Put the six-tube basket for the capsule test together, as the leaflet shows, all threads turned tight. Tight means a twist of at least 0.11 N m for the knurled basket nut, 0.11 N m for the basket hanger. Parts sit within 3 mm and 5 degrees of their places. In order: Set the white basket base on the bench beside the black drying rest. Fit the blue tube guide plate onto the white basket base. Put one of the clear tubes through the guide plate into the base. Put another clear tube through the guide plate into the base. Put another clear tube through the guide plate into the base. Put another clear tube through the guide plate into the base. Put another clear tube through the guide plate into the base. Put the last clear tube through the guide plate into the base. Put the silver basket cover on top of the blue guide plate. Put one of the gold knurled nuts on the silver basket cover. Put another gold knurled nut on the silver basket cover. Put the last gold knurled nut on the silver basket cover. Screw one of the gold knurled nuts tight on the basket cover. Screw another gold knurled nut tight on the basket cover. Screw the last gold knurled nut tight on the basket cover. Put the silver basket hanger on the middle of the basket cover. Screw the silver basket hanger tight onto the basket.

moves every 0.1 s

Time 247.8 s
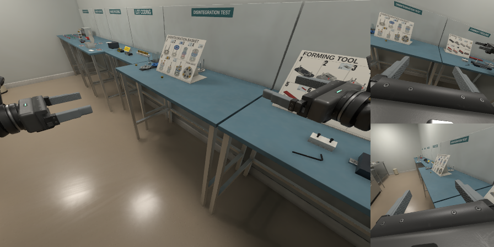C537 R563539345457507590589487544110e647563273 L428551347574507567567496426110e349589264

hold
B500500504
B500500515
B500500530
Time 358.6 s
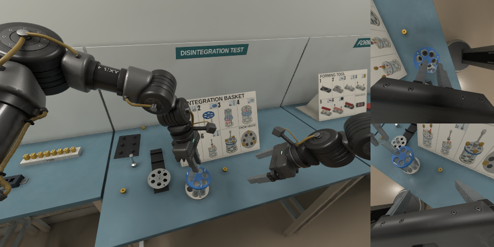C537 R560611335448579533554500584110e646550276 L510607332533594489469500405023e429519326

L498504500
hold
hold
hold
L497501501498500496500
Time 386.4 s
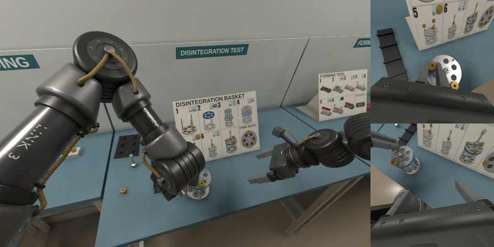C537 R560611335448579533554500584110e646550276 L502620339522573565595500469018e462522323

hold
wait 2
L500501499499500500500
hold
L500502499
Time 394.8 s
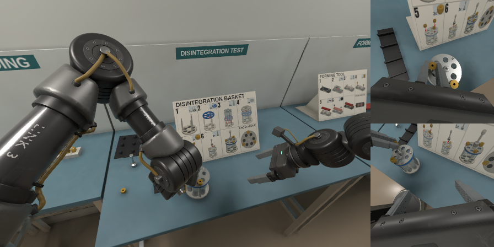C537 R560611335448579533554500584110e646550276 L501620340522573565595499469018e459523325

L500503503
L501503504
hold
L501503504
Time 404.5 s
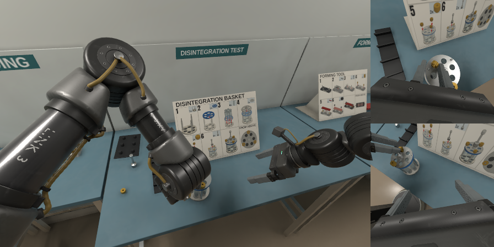C537 R560611335448579533554500584110e646550276 L504621339521572566595501469030e465524323

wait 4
L499500499
L499500499499500500500
hold
hold
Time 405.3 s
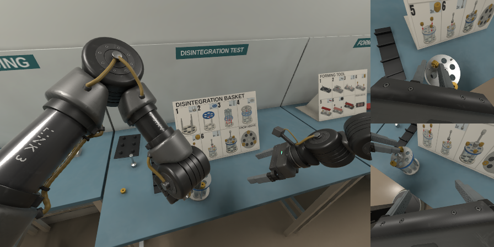C537 R560611335448579533554500584110e646550276 L504621339521572566595501469030e464524323

hold
R495500501496504500460 L499494499
R490500501491509499460 L499486499500500499510
R483501502487513498460 L497472499501504499500
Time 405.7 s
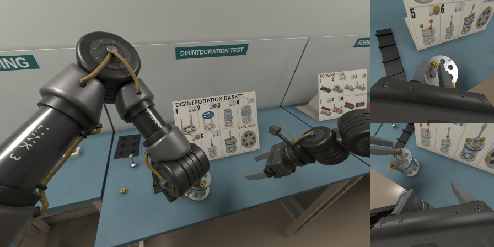C537 R557611335451581531560506580083e643549279 L504618338522572566595500469030e463522323

R479501502484516498460 L493464499502510498500
R476501503481518498460 L489467499503518497500
R475500502479520498463 L486479498503524496500
R474500503479520497500 L485490498503526495500
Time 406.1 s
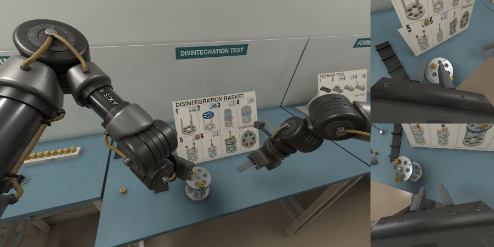C537 R549612336459589520578523559026e632544292 L500607338540569561584498446038e440518326

R475501503480520497500 L484495498504526494500
R475501502480520497500 L484499497504526494500
R476500501480520498500 L484501497505525495500
R476499501480520498500 L485504496505526495500e410568464
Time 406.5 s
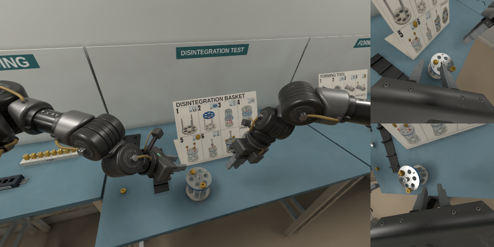C537 R541612337465593507589531532025e619540303 L495606336560564549565497424040e397544324

R475499501480520498500 L485509495505527494500
R474500501479521498500 L485517496504527494500
R473500501478521498500 L484528496504525494500
R473500502478521498500e466500516 L488531497503519496500
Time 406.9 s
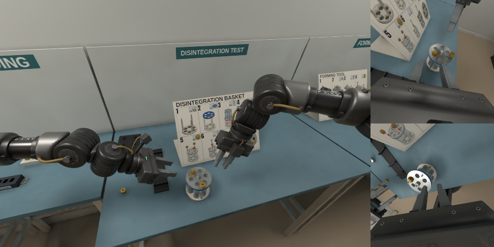C537 R529612337467593487594532493025e605540311 L488614335579556526532499405040e374563311

R473499502478521498500e465496514 L493528498502510497500
R473498502479521498500e466496512 L499517499501504499500
R473498501479521498500
R472498501479521498500e468506510 L501502499
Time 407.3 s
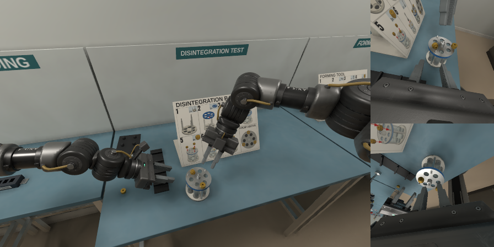C537 R518611338463588470588522458025e592540317 L487620335581555522526500403040e371569307

R472499502478521498500e469507509
R471500503479521498500e472510508
R472502503479521498500e474515507
R478508502484516498500
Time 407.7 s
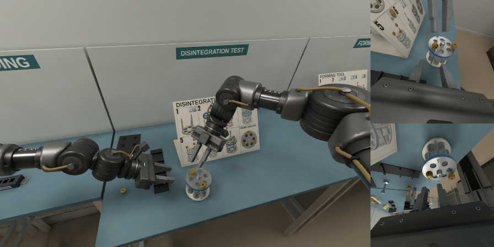C537 R507612339455579457572504431025e580544320 L487620335581555522526500404040e371569307

R488515501491509499500
R496515500
R499509500499501500500
R500502500
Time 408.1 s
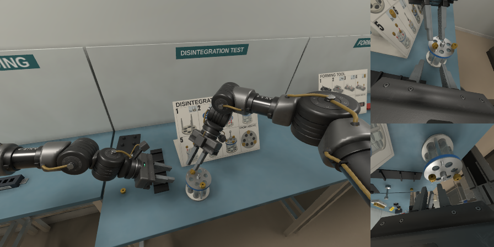C537 R505616339453576455569499427025e576548321 L487620335581555522526500404040e371569307

hold
hold
hold
R501502500
R501505499
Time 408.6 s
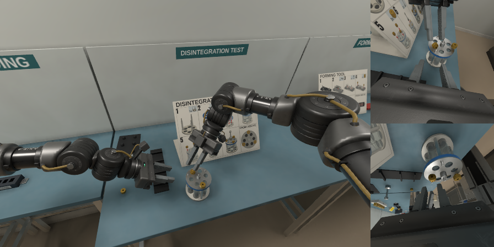C537 R505616339454577455569499427025e576549321 L487620335581555522526500404040e371569307

R501507499
R500506499
R500506500
R500506500
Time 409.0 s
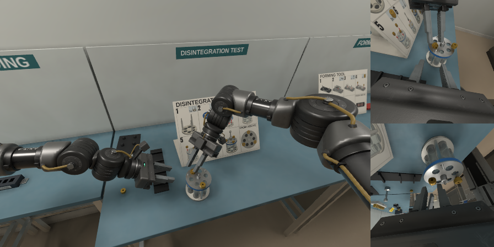C537 R505619339454577455569499427025e577550321 L487620335581555522526500404040e371569307

R500506500
R500506499
R500507499
R500507500
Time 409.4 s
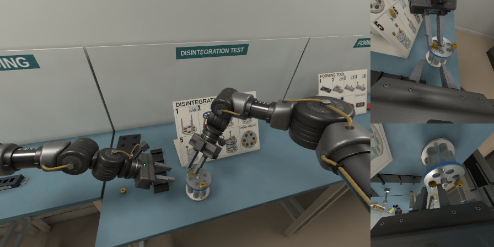C537 R505621339454577455569499427025e576552321 L487620335581555522526500404040e371569307

R500506501
hold
R500501500
hold
hold
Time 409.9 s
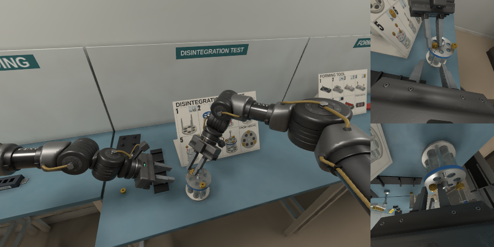C537 R505623339454577455569499427025e576553321 L487620335581555522526500404040e371569307

R500500500500500500475
hold
hold
hold
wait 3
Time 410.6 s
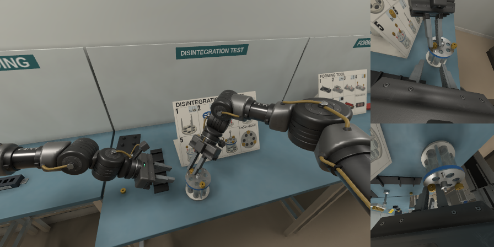C537 R505623339454576455569499427018e576553321 L487620335581555522526500404040e371569307

hold
R499500501
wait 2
R499493501
R500485501502499501500
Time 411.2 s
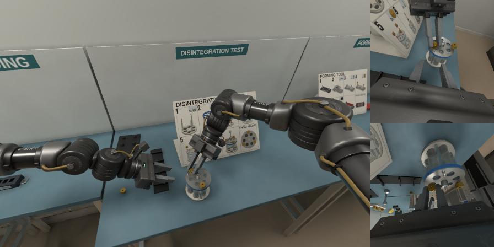C537 R505621339454577455569499427018e576552321 L487620335581555522526500404040e371569307

R502479501509495500500
R506479500516490500500
R507484500521487499500
R508491500523485499500
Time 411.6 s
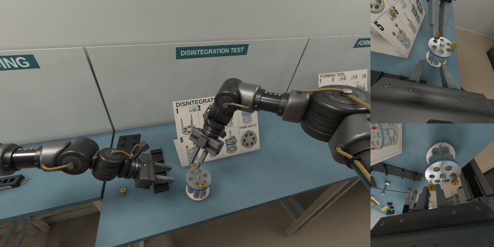C537 R507614340459585467578514439018e581545320 L487620335581555522526500404040e371569307

R508498501524485499500
R508500502524484500500
R508501502524485500500
R508500502524485499500
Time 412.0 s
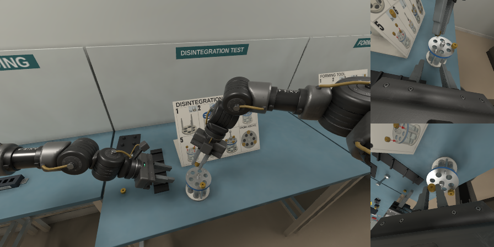C537 R510614340464592486587528460018e587539317 L487620334581555522526500404040e371569307

R508500501524485499500
R507500501525484499500
R507499502524484499500
R506499502524485499500e515494494
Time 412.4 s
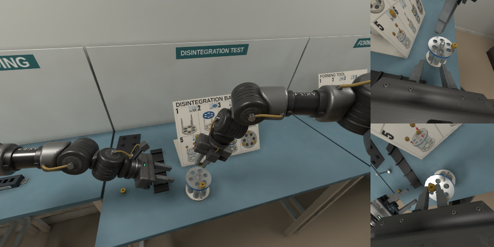C537 R513614341466593513594535494018e593536315 L487620335581555522526500404040e371569307

R506499502524485500500e515497494
R506499502524484500500e517498493
R506498502524484500500e519503493
R506498501524485499500e519508494
